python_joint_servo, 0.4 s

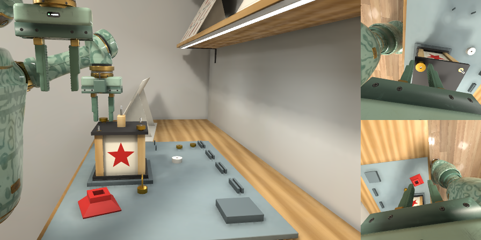R joints 138 65 -88 117 -119 149 82, 363 -301 291, 0 0 -100, -99 -11 0, 35. L joints 120 25 -92 114 -105 108 -40, 393 57 171, 0 0 -100, 100 -8 0, 33. Torso joints 275. Base. Camera 487 -805 322, 16 97 -18, 99 -16 2
right.servo_j([2.401, 1.127, -1.537, 2.043, -2.076, 2.607, 1.430])
right.gripper.move(0.035)
left.servo_j([2.103, 0.431, -1.598, 1.997, -1.829, 1.880, -0.696])
left.gripper.move(0.033)
torso.move(0.275)
base.move(0.000, 0.000, 0.000)

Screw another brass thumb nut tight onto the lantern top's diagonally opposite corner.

right.servo_j([2.400, 1.126, -1.536, 2.043, -2.076, 2.606, 1.432])
left.servo_j([2.041, 0.435, -1.532, 2.004, -1.906, 1.953, 0.191])
